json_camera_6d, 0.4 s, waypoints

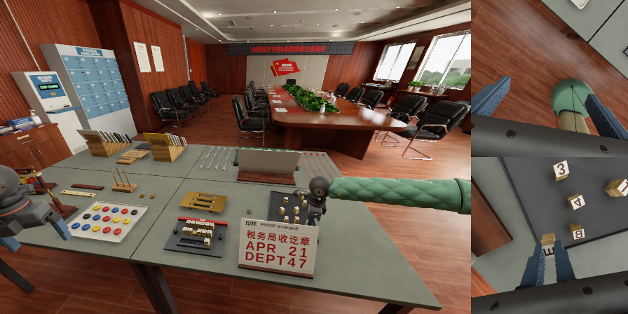R 347 303 766, 0 88 48, 35 -45 82, 15. L -565 242 475, 0 88 48, 96 -14 25, 110. Camera 735, 0 -88 -48
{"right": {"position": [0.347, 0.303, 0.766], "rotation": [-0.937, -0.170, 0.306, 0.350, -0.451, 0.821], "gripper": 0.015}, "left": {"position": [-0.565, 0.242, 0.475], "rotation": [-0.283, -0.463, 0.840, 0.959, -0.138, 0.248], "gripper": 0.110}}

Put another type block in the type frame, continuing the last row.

{"right": {"position": [0.193, 0.265, 0.793], "rotation": [-0.957, -0.143, 0.252, 0.290, -0.460, 0.839], "gripper": 0.000}, "left": {"position": [-0.566, 0.243, 0.476], "rotation": [-0.283, -0.462, 0.840, 0.959, -0.138, 0.248], "gripper": 0.110}}
